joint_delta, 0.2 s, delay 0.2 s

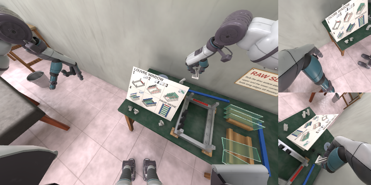R joints 97 72 -84 125 77 -79 -15, 544 -345 348, 8 -52 -85, 48 77 -42, 0, tips 21 42 152, 24 69 155, 9 56 78. L joints 48 75 -26 128 85 -96 16, 445 371 365, -37 20 -91, -80 43 42, 85, tips 22 14 152, 22 -130 153, 9 -54 93. Torso joints 558. Base. Head 0 54. Camera 116 0 728, 58 0 -81, 0 -100 0

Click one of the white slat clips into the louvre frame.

R485512499522450457684499t504519494i503481492m500500500 Lt500500500i500500500m500500500
